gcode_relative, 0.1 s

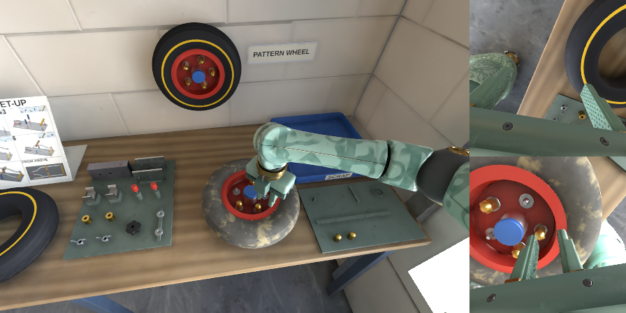R 433 -147 144, 0 -1 -100, -73 -69 1, 27. L 317 554 200, -1 0 -100, 98 18 -1, 96. Base. Head -9 47. Camera 111 -11 675, 67 -10 -73, -15 -99 0

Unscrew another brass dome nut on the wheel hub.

T1 G91 G1 X1.0 Y2.5 Z-6.5 A-0.2 B0.0 C-4.2 S23.6
